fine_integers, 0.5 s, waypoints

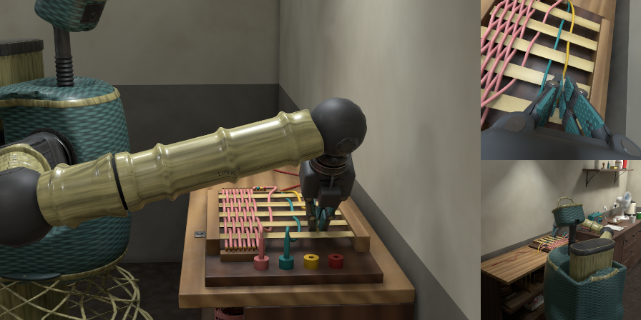R 760 -334 60, -20 53 -82, 94 34 0, 7. Base. Camera 925 -1334 432, -28 92 -26, 96 29 0
76002,-33391,5996,-14939,-21387,-4631,658,0,0,0

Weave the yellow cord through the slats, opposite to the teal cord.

75763,-32625,6216,-16564,-23699,-2434,18,-2,0,0
